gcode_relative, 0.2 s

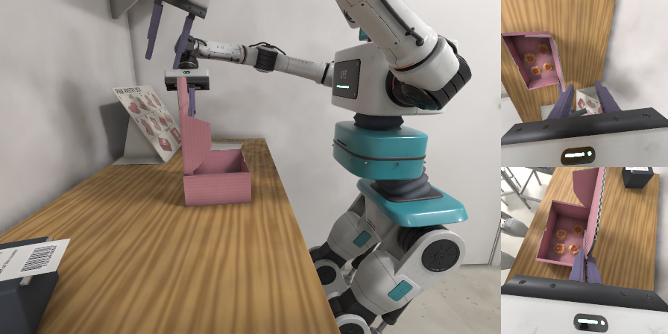R 585 -11 168, -7 53 -85, 99 13 0, 5. L 616 90 337, 39 -19 -90, 91 21 35, 52. Base. Camera 422 812 290, -2 -95 -30, -100 2 -1

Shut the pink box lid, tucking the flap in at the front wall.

T1 G91 G1 X0.0 Y0.0 Z0.0 A0.0 B0.0 C0.0 S0.0
T2 G91 G1 X0.4 Y-0.2 Z0.1
